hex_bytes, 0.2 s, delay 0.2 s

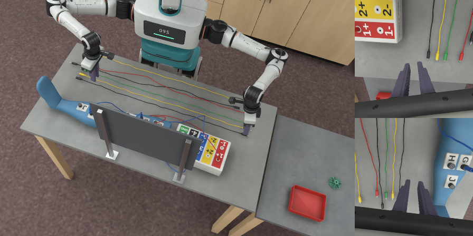R -300 1282 922, -9 100 1, -36 -2 -93, 20. L 428 1310 678, 13 98 -12, 17 10 98, 19. Base. Camera 1449, 7 87 48, 100 -8 0

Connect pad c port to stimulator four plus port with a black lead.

6917429D88096897DED858448CC9157F168C890D9E800800800
